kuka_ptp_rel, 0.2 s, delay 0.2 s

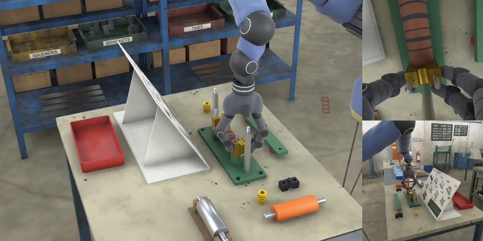R joints 127 28 -121 119 -64 22 19, 657 -95 89, 1 0 -100, -93 37 -1, 41, tips 0 -34 176, 15 34 178, -15 25 177. Torso joints 517. Base. Camera 1438 1013 1034, -39 -75 -54, -87 48 -3

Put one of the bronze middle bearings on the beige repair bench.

PTP_REL {A1 1.72, A2 0.00, A3 0.28, A4 -0.38, A5 -0.48, A6 1.98, A7 -0.36}
GRIP(23.9)
SET_index({index_x 0.0, index_y -1.0, index_z -0.1})
SET_torso({t1 1.1})
